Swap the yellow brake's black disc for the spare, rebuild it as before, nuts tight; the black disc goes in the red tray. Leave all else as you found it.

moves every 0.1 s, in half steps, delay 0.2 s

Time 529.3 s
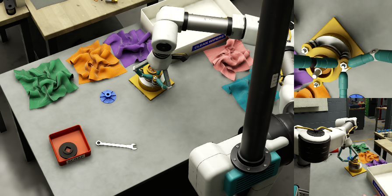C555 R525853510497598517457514411019t500484667i514508667m487508668e617778498

hold
hold
Rt500502501i498499500m502498500
Rt500504501i496498500m504497500
Rt500504501i496498500m504497500
Rt500505500i496498500m504497500
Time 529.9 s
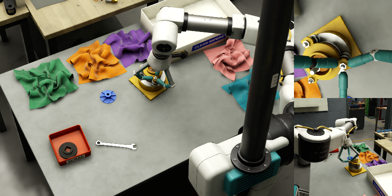C555 R525853510496598517468515406017t500485667i513508667m487508668e617778498

Rt500505500i496498500m505497500
Rt500505500i500500501m501500500
Rt500503498i496497498m505498497
Rt500503497i495497496m505497496
Ri494497496
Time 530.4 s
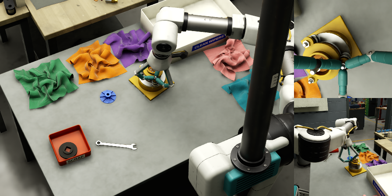C555 R525853510496598517468515406007t500492668i510506668m491505668e617778498

R500500498t500503497m506497496
R500502498t500504497i493497496
Rt500505497i492496495m507496496
hold
Rt500505497i491496495m509496495
Rt500506497i490495494m510495495
hold
Rt500507496i488495493m512495494
R500500500500506500500
R500500500500520502500t500508496i487494492m513494493
R500500498499530504500
R500500498501538506500
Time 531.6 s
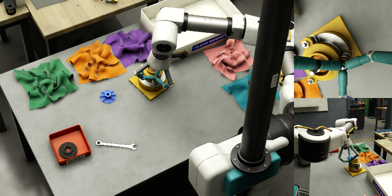C555 R525854510496599517467515407006t500492666i509505667m491505667e617778498

R500502498500540508500
R500502498498542508500e502506498
R500502498498542508500
R500502498499540506500t500507496i485496492m512492493
R500502498499534506500
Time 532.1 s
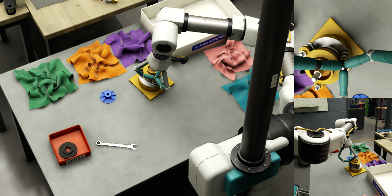C555 R525854510496598517443512419006t500492666i510504667m492506667e617779497

hold
hold
hold
Rt500507497i485497492m511490493
hold
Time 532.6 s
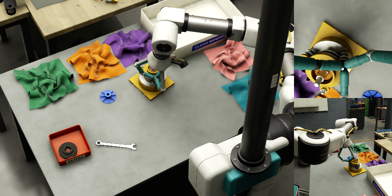C555 R525854510496599517429509430006t500493666i509504666m493507667e617780497

Rt500505498i489498495m508492495
R498500500t500502499i496499498m503497498
Rt500499500i501499500m500501500
R498498500t500499500i502500500m499501500
R500494498t500498499m498501500
R500492498t500498500i503501501m497501501
R498490498t500495500i504502500m496502500
R498492498t500495501i503502500m496501500
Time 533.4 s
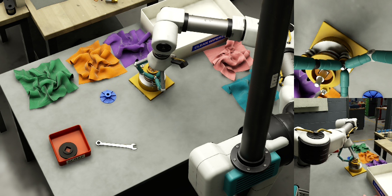C555 R525854510496599517429509430009t500490665i511505666m491508667e617780497

Rt500496501i501502500m497500500
Rt500498501i500502501
Rt500499501
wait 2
R498476498
R498454498
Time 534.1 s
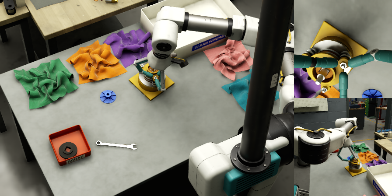C555 R525853510496599517429509430019t500484667i514508667m487508667e617779497

R489442495
R477446493
R448462487497492497500
R420476483493486494500
R394488477491480494500
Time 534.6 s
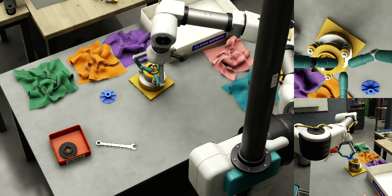C555 R523844510496599517429509430019t500484667i514508667m487508667e615776498

R381492474491478494500
R375496473491476496500
R373500472489476495500
R383508475489476496500
R398516478490476498500
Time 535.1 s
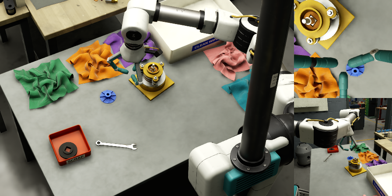C555 R501842505498600509440507420019t500484667i514508667m487508667e594775497

R428526484490476498500
R457534491490476500500
R480528496
hold
R498504498500496500500
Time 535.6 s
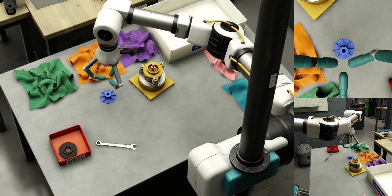C555 R484847501500600501455501411019t500484667i514508667m487508667e573776491

hold
hold
hold
Rt500497504i503501504m497501504
Rt500480519i517509519m483509519
Rt500451531i541524531m458523531
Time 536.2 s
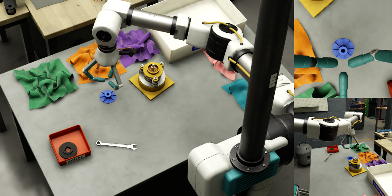C555 R484849501500600500457500410019t500484668i514508668m487509667e572777491

Rt500435524i551530525m449529525
Rt500449509i542524510m458524510
Ri527515500m473516500
Rt500491499
hold
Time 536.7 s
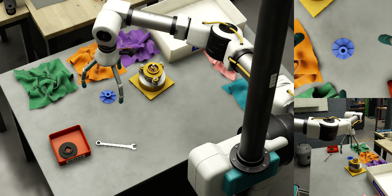C555 R484849501500600500457500410163t500408700i575543701m426543701e572777491

hold
Rt500506500i494497500m506497500
Rt500512500i490494500m511494500
Rt500512500i490494500m510494500
Rt500512500i490494500m510494500
Rt500512500i490494500m510494500
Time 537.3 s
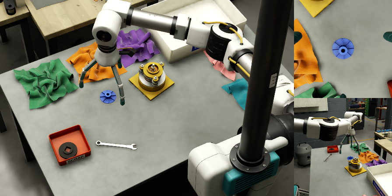C555 R484849501500600500457500410165t500411700i577544700m423544700e572777491

Rt500511500i490495500m510494500
Rt500511500i490494500m510494500
Rt500512500i490494500m510494500
Rt500511500i490494500m510494500
Rt500512500i490494500m510494500
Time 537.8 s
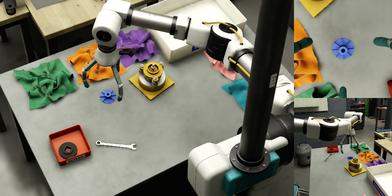C555 R484849501500600500457500410126t500431700i560535700m440535699e572777491

Rt500512500i490494500m511494500
Rt500512500i490494500m511494500
Rt500512500i490494500m510494500
Rt500512500i489494500m510494500
Rt500512500i489494500m510494500
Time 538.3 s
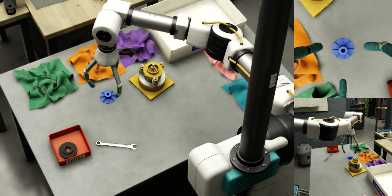C555 R484849501500600500457500410086t500451700i544525700m457525699e572777491

Rt500512500i489494500m510494500
Rt500512500i489494500m510494500
Rt500506500i491495500m510495500
Rt500505500i495497500m504498500
Rm501499500
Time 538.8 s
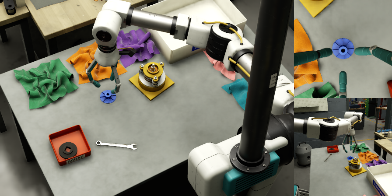C555 R484849501500600500457500410046t500472700i526515700m474515700e572777491

Rt500507498i493496498m506496498
Rt500501500i499499500m502499500
R498502498t500498500
R498510498t500497501m498501501
R500520498i501501500
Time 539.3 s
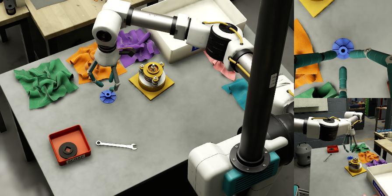C555 R484849501500600500457500410028t500480699i518510699m482510699e572777491

R500524498
R500526498
R500524498
R499520496
R499512496
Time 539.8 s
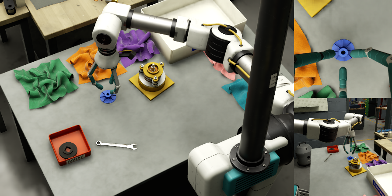C555 R484853501500600500457500410034t500477700i520512699m480511699e572779490

hold
R500500498
hold
hold
R498512498
R498528498
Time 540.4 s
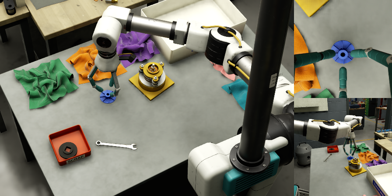C555 R484856501500600500457500410034t500477700i520512699m480511699e572780490

R498536498
R498532498
R498524498
R500520498
hold
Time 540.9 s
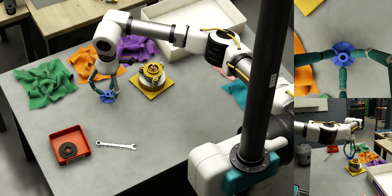C555 R483861501500600500457500410034t500477700i520512699m480511699e572782489

hold
hold
Rt500505500i496498500m504498500
hold
Rt500505500i496498500
